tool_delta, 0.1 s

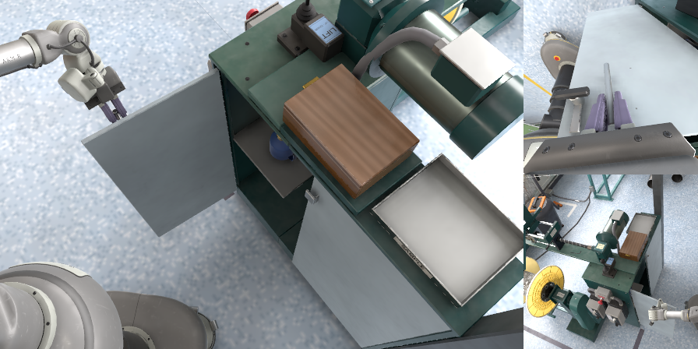R -343 971 546, 30 86 -41, 81 0 59, 16. Camera 1316, 0 92 39, 100 0 0

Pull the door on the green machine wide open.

R524507487506501509522
